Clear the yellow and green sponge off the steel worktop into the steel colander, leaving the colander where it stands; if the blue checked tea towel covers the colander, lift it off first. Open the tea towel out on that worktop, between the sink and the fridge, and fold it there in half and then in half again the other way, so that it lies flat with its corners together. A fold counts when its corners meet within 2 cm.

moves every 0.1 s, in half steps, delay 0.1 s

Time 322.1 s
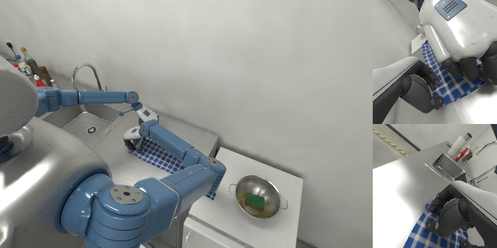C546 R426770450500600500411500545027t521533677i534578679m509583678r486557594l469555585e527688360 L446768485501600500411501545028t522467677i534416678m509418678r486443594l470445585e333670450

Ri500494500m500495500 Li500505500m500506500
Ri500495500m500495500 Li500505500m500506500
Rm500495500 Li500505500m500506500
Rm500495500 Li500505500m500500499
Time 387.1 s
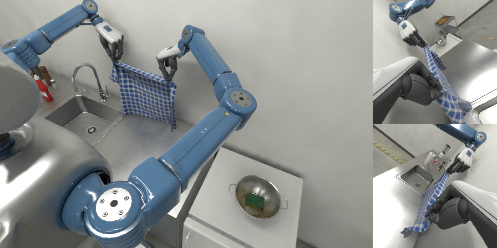C546 R481666491499600500411499545000t522554677i534567677m507566676r486561580l469559572e545620376 L398663538501600500411501545000t520447677i534432677m508430678r486439579l469440572e321620460

R550528462e527518473 L548528460e512514505
R556518455e531516469 L556520455e514512503
R558514453e530514467 L558514453500500500500
R560514453 L558512451
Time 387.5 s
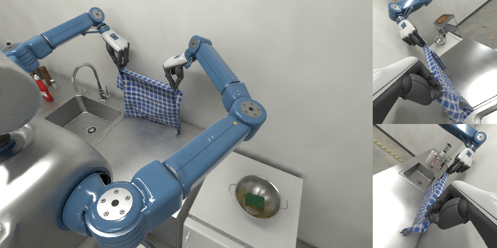C546 R489672485499600501411499545000t522554677i534567677m507566676r486561580l469559572e551623370 L406669532500600500411500545000t520447677i534432677m508430678r486439579l469440572e319622460

R556516453 L556514451
R548522448 L548520448
R539526444 L537524444
R527534439 L523532437
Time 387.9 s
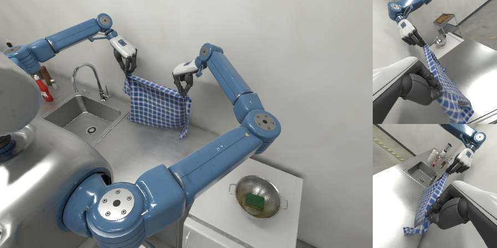C546 R502677474499600501411499546000t522554677i534567677m507566676r486561580l469559572e562627356 L419674521500600501411500546000t520447677i534432677m508430678r486439579l469440572e318626459

R513540435e524522459 L511538433
R499548434e522520459 L497544432
R487548437 L485548435
R481550437 L479550437e461522482
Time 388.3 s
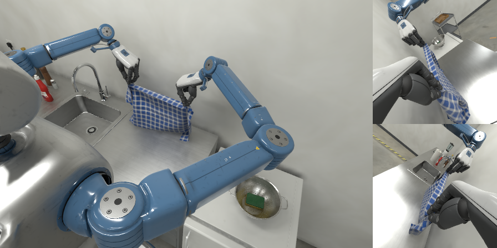C546 R504685462499600501411499546000t522555677i534567677m507565676r486561580l469559572e567630347 L421682509500600501411499546000t520447677i534432677m508430678r486439579l469440572e312630457

R479552439 L477550439e463520482
R479552439 L477550439e463522480
R479552439 L477550439e465522480
R479550441 L477550439e465514480
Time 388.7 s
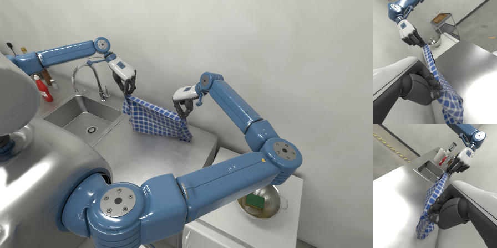C546 R500696450499600501411499545000t522555677i534567677m507565676r486561580l469559572e571635338 L417693497500600501411500546000t520447677i534432677m508430678r486439579l469440572e301633451

R477552439 L475550439
R477552439 L475550439
R477554441 L475552439
R479554443 L475554441
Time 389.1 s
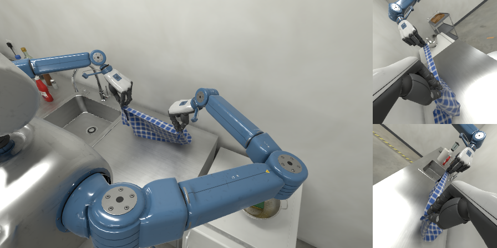C546 R495708437499600501411499545000t522555677i534567677m507566676r486561580l469559572e574640329 L412705484500600501411500546000t520447677i534432677m508430678r486439579l469440572e293636446

R477554443e503520476 L475554443
R477554443e503518476 L475554443
R477554443e503520474 L475552441
R477554443 L475554441
